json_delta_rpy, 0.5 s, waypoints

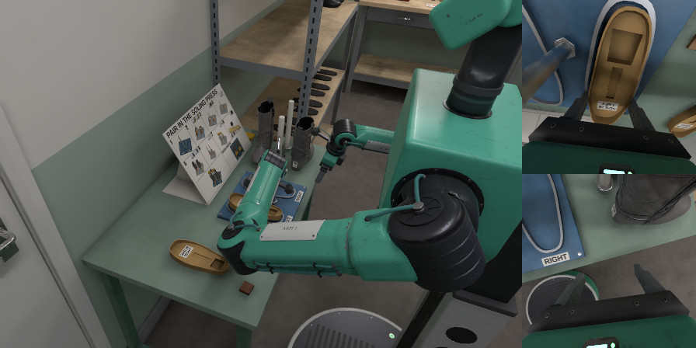R 333 -419 76, 24 -16 -96, -8 -99 14, 93. L 535 -172 44, 37 2 -93, -1 100 2, 72. Base. Camera 199 666 906, 26 -73 -63, -93 -36 4

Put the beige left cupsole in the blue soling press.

{"right": {"position": {"x": 0.2, "y": 0.1, "z": 0.0}}, "left": {"position": {"x": -0.9, "y": 0.1, "z": -8.4}, "rotation": {"roll": -0.1, "pitch": 0.0, "yaw": 0.0}, "grip": 0.62}}
